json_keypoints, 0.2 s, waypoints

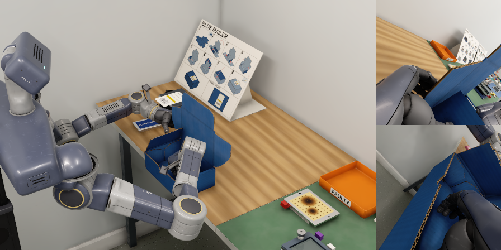R 511 -32 17, 25 3 -97, -3 100 2, 74, tips 13 1 124, 19 88 125, 4 90 125, -13 91 122, -28 92 108. L 584 98 103, -29 -93 -22, -96 30 0, 55, tips 15 -8 125, 21 -78 126, 4 -78 125, -12 -79 121, -27 -80 109. Base. Camera -309 -1371 1221, 45 72 -53, 85 -53 0
{"right": {"points": [481.4, -35.8, 133.2, 512.4, -79.3, 16.0, 509.8, 14.3, 18.0], "thumb": [12.6, 0.5, 124.1], "index": [19.0, 88.3, 124.8], "middle": [4.1, 90.0, 125.1], "ring": [-12.7, 90.8, 121.8], "little": [-28.0, 92.3, 108.2]}, "left": {"points": [618.8, 210.1, 129.2, 548.3, 109.4, 102.9, 620.0, 87.1, 102.9], "thumb": [14.6, -7.9, 124.7], "index": [20.8, -78.0, 125.6], "middle": [4.0, -77.9, 125.5], "ring": [-12.4, -78.8, 121.3], "little": [-27.5, -80.2, 109.2]}, "base": [0.0, 0.0, 0.000]}

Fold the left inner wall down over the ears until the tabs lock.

{"right": {"points": [483.5, -37.1, 117.2, 513.8, -79.9, 0.2, 510.6, 10.5, 1.2], "thumb": [14.8, 4.7, 124.3], "index": [21.1, 90.2, 125.7], "middle": [4.1, 90.2, 125.1], "ring": [-12.6, 90.9, 121.8], "little": [-28.1, 92.3, 108.2]}, "left": {"points": [619.9, 199.3, 121.7, 564.5, 94.0, 94.3, 607.7, 81.0, 94.0], "thumb": [16.6, -32.9, 121.7], "index": [20.8, -65.0, 123.6], "middle": [4.0, -70.9, 124.5], "ring": [-12.5, -78.6, 121.3], "little": [-27.6, -80.0, 109.3]}, "base": [0.0, -0.1, -0.001]}
